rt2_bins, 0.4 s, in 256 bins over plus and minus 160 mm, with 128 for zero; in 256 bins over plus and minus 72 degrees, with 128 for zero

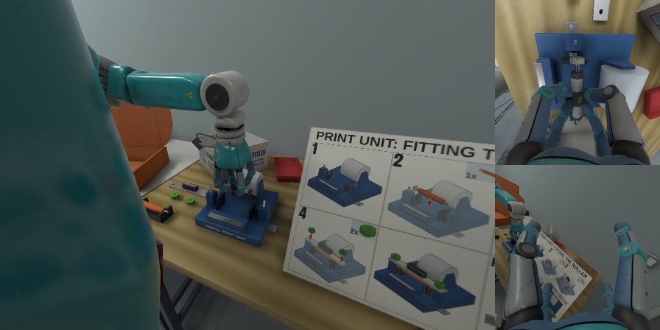R 430 -166 422, 40 91 -7, 85 -40 -36, 126, tips 0 -73 123, 72 0 123, 0 72 123, -72 0 123. L 302 362 100, 9 5 -99, 22 97 7, 17, tips 0 14 120, 16 0 122, 0 -17 122, -16 0 121. Base. Head 54 27. Camera 129 74 334, 52 72 -46, 81 -59 0

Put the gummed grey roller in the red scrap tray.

0 128 128 128 128 128 128 0 128 128 128 128 128 128 128 128 128 128 128 128 167 139 156 127 124 111 250 128 128 128 128 128 128 128 128 128 128 128 128 128 128 128 128 128
